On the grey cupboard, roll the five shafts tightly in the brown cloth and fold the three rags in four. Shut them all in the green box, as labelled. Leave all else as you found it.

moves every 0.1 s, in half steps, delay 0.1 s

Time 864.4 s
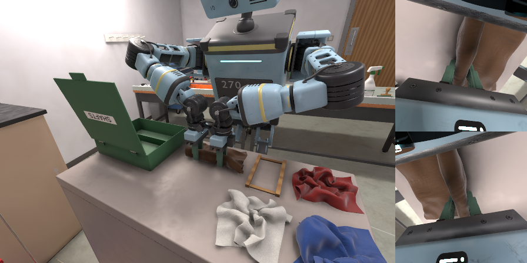C526 R495602403500600500453500412027e442505439 L518603390500600500547500588027e586526362

R500502500500500500490
L502500501
hold
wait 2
R500500500 L500496500
R500496500 L500494500
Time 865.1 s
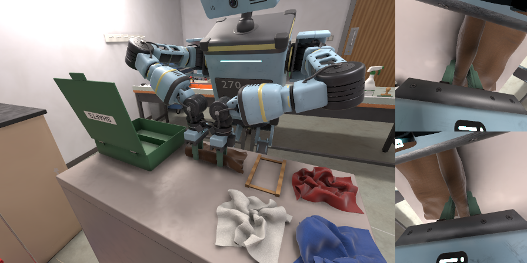C526 R495602403500600500453500412027e442505439 L518603390500600500547500588027e586526362

R498496499 L500492500
R498494499 L500492500
R498494499 L500492500
R500492500 L502490501
R500488500 L502488501
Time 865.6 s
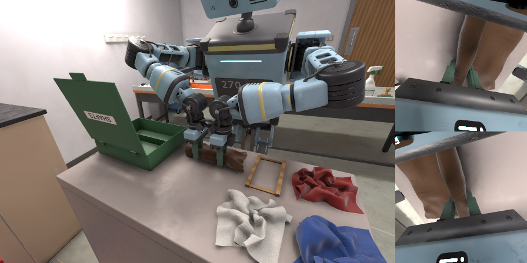C526 R495601403500600500453500412027e441504440 L518601390500600500547500588027e586525362

R498486499 L500486500
R498486499 L500486500
R500486500 L500486500
R500486500 L502484501
R500486500 L502486501
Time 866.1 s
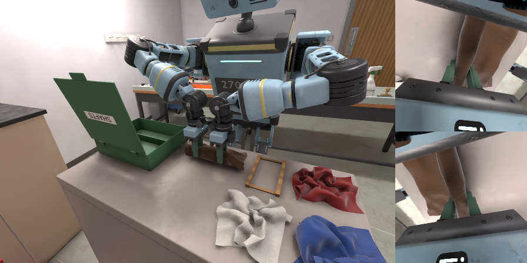C526 R495597403500600500453500412026e441502441 L518598390500600500547500588027e587523362

R500490500 L502490501
hold
hold
hold
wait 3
R498482496 L498482499
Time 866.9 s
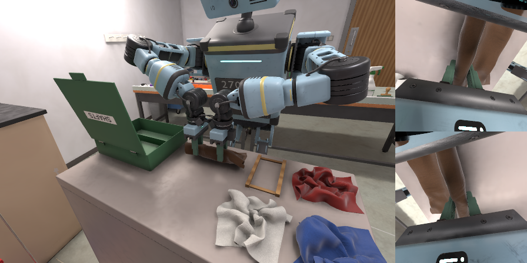C526 R495596403500600500453500412026e441502441 L518596390500600500547500589027e587523362

R496464495 L498468499
R496456495 L498460499
R498458496e500472507 L498460499503502499500
R497452493e502468508 L498454496
R498448492 L499448494
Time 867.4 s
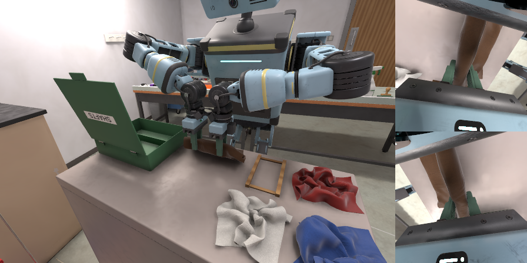C526 R494588402500600500453500412026e440497443 L517589389500600500546500589027e587519361

R496444491 L497444493
R497446493 L498448496
R495442492 L496446495
R496444491 L497446493
R498450492e505470510 L499452494
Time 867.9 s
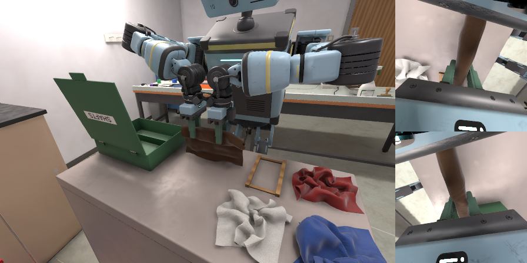C526 R493573400500600500453500412026e439489447 L516574387500600501546500589027e588510361

R497456493e505474510 L498458496e499472502
R497460493 L498462496
R497460493 L498462496
R497460493 L498462496
R497462493 L498464496
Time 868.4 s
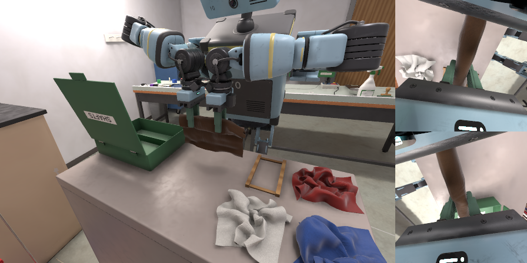C526 R493562398500600500453500412026e440484449 L515563386500600501546500589027e589504362

R499470494 L498472499
R499478497 L500480500
R499484497 L500484500
R499484497 L500486500
hold
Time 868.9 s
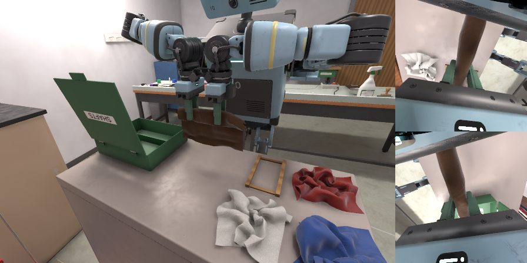C526 R492556398500600500453500412026e440482451 L515557385500600501546499589027e589502362

hold
hold
hold
hold
hold
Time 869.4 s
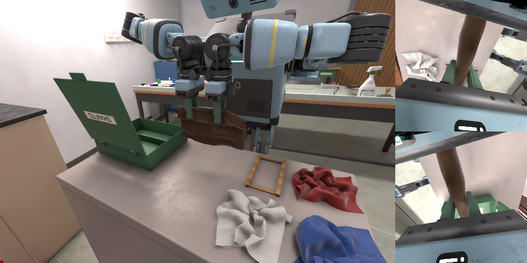C526 R492555398500600500453500412026e440482451 L515556385500600501546500589027e589502362

hold
hold
hold
hold
hold
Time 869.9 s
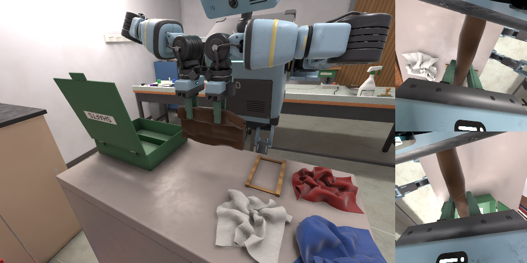C526 R492555398500600500453500412026e440482451 L515556385500600501546500589027e589502362

hold
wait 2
B500498500
B500495500
B500491500
L498498503 B500487500
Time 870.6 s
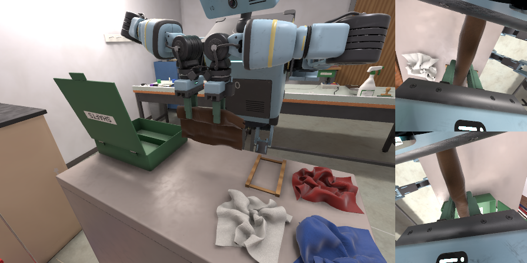C526 R491555398500600500453500412026e438482452 L514556386500600501546500589027e587502363

B500483500
B500480500
B500476500
B500473500
B500471500
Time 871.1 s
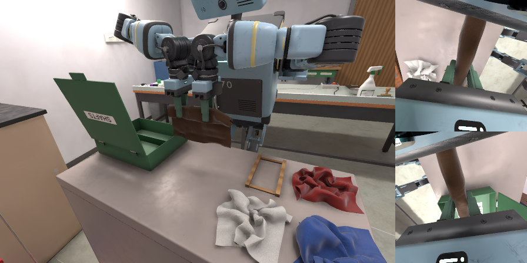C526 R482555403500600500453500412026e430482456 L504556390500600501546499589027e579501367

B500469500
B500467500
B500465500
B500463500
B500462500
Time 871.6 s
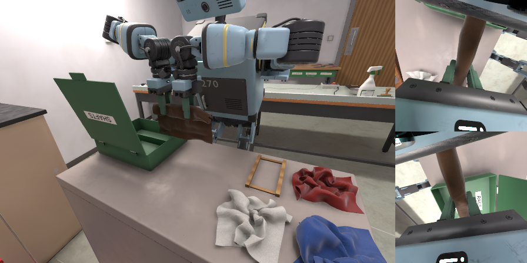C526 R463555413500600500453500412026e411482466 L486556400500600501546499589027e560501377

B500462500
B500463500
B500463500
B500463500
B500464500
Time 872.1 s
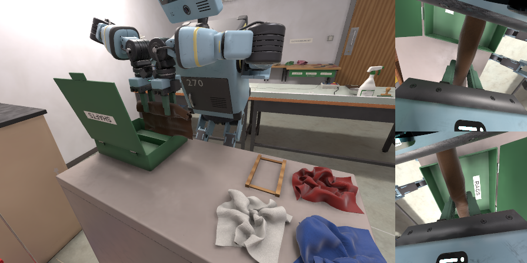C526 R445555422500600500453500412026e392482475 L468556410500600501546500589027e541501387

B500466500
B500468500
B500471500
B500474500
B500476500
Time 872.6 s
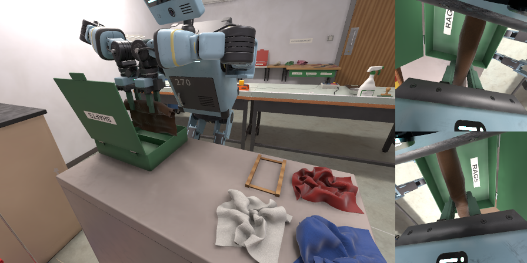C526 R430555430500600500453500412026e377482483 L452556418500600501546500589027e526501395

B500479500
B500482500
B500486499
B500490500
B500494500
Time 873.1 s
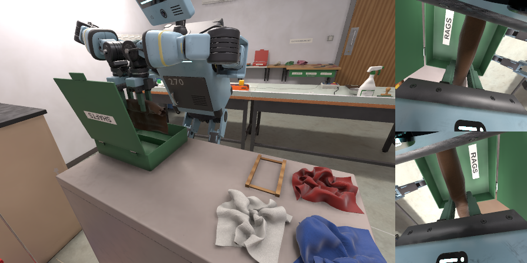C526 R421555435500600500453500412026e369482488 L444556422500600501546500589027e518501399

L502500501500502500500
hold
hold
hold
hold
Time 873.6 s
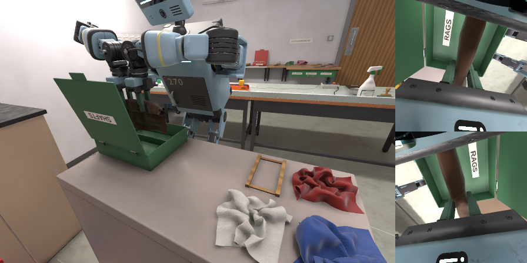C526 R421555435500600500453500412026e369482488 L444556422500600500546500589027e517501399

R495512504 L495512504500500500500
R491524506 L491524504
R490528505 L490528505
R490526505 L490528505497502501500
R491532504 L491534504
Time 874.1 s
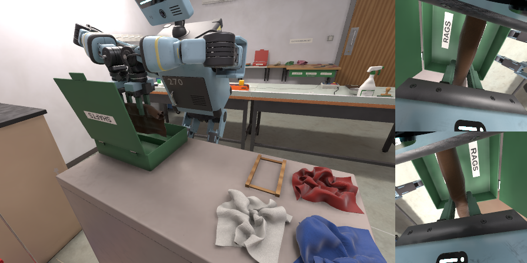C526 R419560436500600500453500412026e367484488 L442561423500600500546500589027e515504399

R492538505 L492538505
R495542504e497518493 L495542504
R495540504e500514493 L495542504
R498536503500500500500e500514493 L498536503
R502530504 L502530504
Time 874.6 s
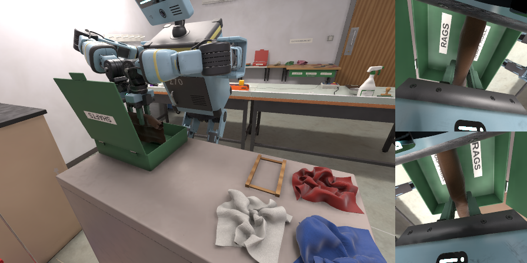C526 R417571437500600500453500412026e366489487 L440572424500600499547501589027e513510400

R504528505 L504528505
R503526507 L503526507
R506518513 L506518513
R511510521 L511510521
R513506525 L514508523
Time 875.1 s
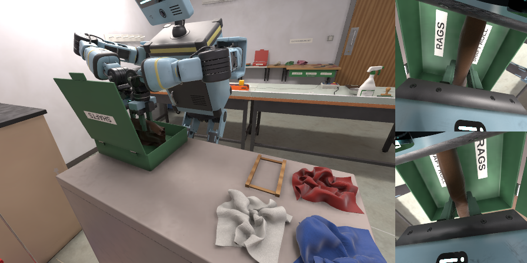C526 R418579439500600500452500412026e365493486 L441580426500600499547501588027e512514400

R514506523 L514508523e500498500
R513510525 L513510525
R513514525e504496498 L513514525
R513516525 L513516525
R513516525 L515516526
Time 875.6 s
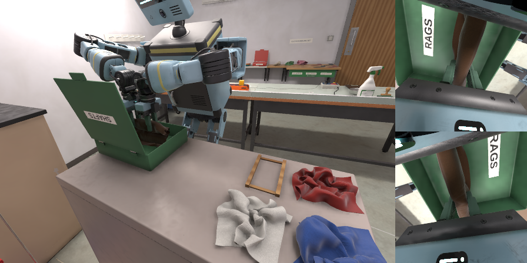C526 R422582446500600500452500412026e365493486 L445583433500600499547501588027e513515399

R513518525 L513518525
R512522522 L511524521
R511524521 L512526519
R512524519 L512524519
R509520515 L509520515
